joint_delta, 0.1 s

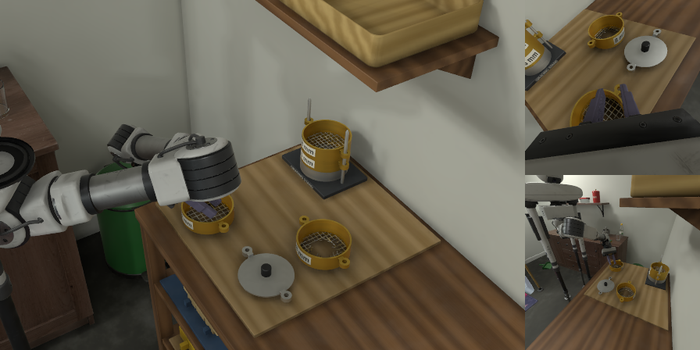R joints 14 107 -110 140 -122 106 146, 596 180 89, 73 -26 -63, -34 -94 -1, 28. Torso joints 653. Camera 554 -934 1138, 10 75 -65, 99 -13 0

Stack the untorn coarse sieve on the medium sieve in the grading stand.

R482499485519516513542500
